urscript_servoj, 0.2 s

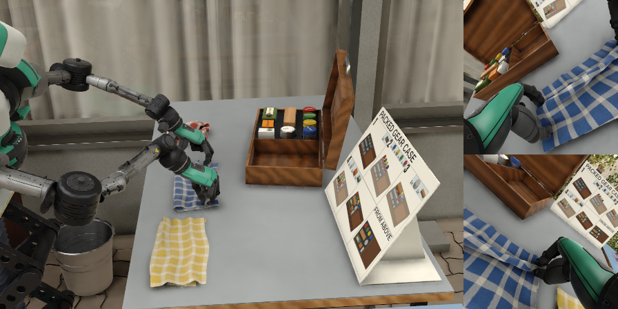R joints 77 13 -84 79 33 -70 72, 602 51 841, 5 5 -100, 100 2 5, 0, tips 14 37 126, 23 48 125, 7 48 126, -10 43 56, -22 42 51. L joints 71 64 -77 102 49 -55 49, 567 281 839, 0 0 -100, -100 -1 0, 53, tips 15 -12 124, 24 -80 125, 6 -80 125, -10 -41 63, -22 -39 58. Torso joints 235. Base. Camera 621 -1340 1702, 4 89 -46, 100 -6 -3
servoj([1.3481, 0.2280, -1.4592, 1.3716, 0.5788, -1.2152, 1.2632]) # right
rq_move(255) # right
set_thumb([0.014, 0.037, 0.126]) # right
set_index([0.023, 0.048, 0.125]) # right
set_middle([0.007, 0.048, 0.126]) # right
set_ring([-0.010, 0.043, 0.056]) # right
set_little([-0.022, 0.042, 0.051]) # right
servoj([1.2375, 1.1134, -1.3379, 1.7843, 0.8510, -0.9601, 0.8599]) # left
rq_move(115) # left
set_thumb([0.015, -0.012, 0.124]) # left
set_index([0.024, -0.080, 0.125]) # left
set_middle([0.006, -0.080, 0.125]) # left
set_ring([-0.010, -0.041, 0.063]) # left
set_little([-0.022, -0.039, 0.058]) # left
set_torso([0.235])
set_base([0.000, 0.000, 0.0000])

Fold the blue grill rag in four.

set_thumb([0.017, 0.057, 0.119]) # right
set_index([0.021, 0.040, 0.122]) # right
set_middle([0.006, 0.040, 0.122]) # right
set_little([-0.021, 0.042, 0.051]) # right
servoj([1.2393, 1.1014, -1.3363, 1.7657, 0.8538, -0.9585, 0.8517]) # left
rq_move(116) # left
set_thumb([0.015, -0.013, 0.124]) # left
set_index([0.024, -0.081, 0.125]) # left
set_ring([-0.010, -0.041, 0.065]) # left
set_little([-0.022, -0.039, 0.059]) # left
